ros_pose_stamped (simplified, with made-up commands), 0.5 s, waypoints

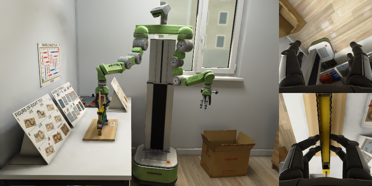R 661 -376 935, 8 2 -100, 17 -99 -1, 23, tips 18 -20 145, 18 19 146, -18 19 146, -18 -20 146. L 246 397 887, 0 0 -100, 91 -41 0, 126, tips 18 74 147, 18 -74 147, -18 -74 147, -18 74 147. Base. Camera 1979 43 1350, -97 -12 -22, -13 99 4
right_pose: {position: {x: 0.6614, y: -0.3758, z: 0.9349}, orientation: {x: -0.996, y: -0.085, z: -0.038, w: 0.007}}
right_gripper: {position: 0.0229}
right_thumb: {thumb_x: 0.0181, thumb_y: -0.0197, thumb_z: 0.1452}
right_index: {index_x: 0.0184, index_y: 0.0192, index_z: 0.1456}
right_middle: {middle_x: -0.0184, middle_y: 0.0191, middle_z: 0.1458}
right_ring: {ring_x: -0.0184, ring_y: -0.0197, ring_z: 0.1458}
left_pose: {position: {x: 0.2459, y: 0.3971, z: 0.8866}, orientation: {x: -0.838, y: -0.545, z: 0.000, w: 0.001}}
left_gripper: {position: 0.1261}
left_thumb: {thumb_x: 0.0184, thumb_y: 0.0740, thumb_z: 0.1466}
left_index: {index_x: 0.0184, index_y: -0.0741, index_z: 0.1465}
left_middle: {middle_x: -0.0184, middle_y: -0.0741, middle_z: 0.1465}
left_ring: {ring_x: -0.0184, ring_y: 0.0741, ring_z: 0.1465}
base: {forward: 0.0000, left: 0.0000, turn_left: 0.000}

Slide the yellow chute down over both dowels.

right_pose: {position: {x: 0.6615, y: -0.3756, z: 0.9349}, orientation: {x: -0.996, y: -0.084, z: -0.039, w: 0.007}}
right_gripper: {position: 0.0488}
right_thumb: {thumb_x: 0.0181, thumb_y: -0.0326, thumb_z: 0.1458}
right_index: {index_x: 0.0184, index_y: 0.0321, index_z: 0.1452}
right_middle: {middle_x: -0.0184, middle_y: 0.0321, middle_z: 0.1453}
right_ring: {ring_x: -0.0184, ring_y: -0.0338, ring_z: 0.1454}
left_pose: {position: {x: 0.2459, y: 0.3971, z: 0.8864}, orientation: {x: -0.838, y: -0.545, z: -0.001, w: 0.000}}
base: {forward: -0.0002, left: 0.0002, turn_left: 0.000}
